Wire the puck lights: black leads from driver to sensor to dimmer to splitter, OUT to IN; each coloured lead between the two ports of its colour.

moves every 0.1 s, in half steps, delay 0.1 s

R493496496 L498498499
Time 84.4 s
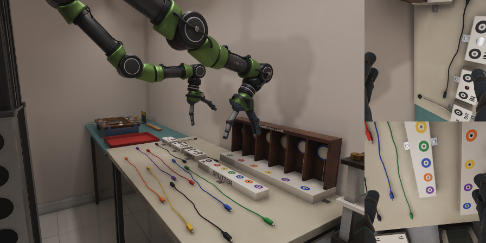C511 R558554474500600500590500544126t500425646i512574647m488574647e503467440 L529552569543588521421548461126t500575645i512426647m488426647e441490525

R499504494508504500500 L499504502498498492500
R506518490520510499500 L498512509494496483500
R519538485538520497500 L499522515490494465500
R529554485556528495500 L501528520486490450500
R538556487569534487500 L503524522487486437500
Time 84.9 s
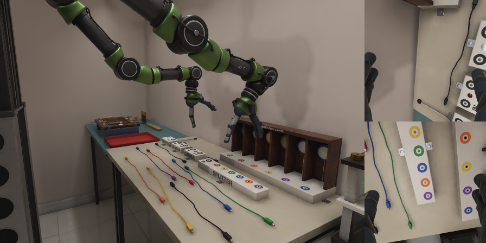C511 R560558473501599514593494537126t500425646i512574647m488574647e503471436 L530555571553583519429555457126t500575645i512426647m488426647e438492526

R541550492576538482500 L503516520487484429500
R543538498576540473500 L502500516488480427500
R544524502574540467500 L499486513490478426500
R540508505571542462500 L494472508493474428500
R538494505568544459500 L489462505495472427500
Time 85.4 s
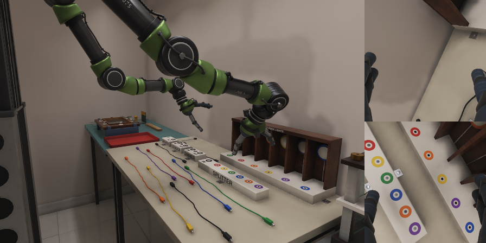C511 R570567474525577559595468501126t500425646i512574647m488574647e496487418 L532556574584549522470577444126t500575645i512426647m488426647e421503523

R534480504563546456500 L482450502499468428500
R527470500558548453500 L474442502499464430500
R519458493554554450500 L461436501500460432500
R511450485547558449500 L452432499500458434500
R500442475542562451500 L442430500501454438500
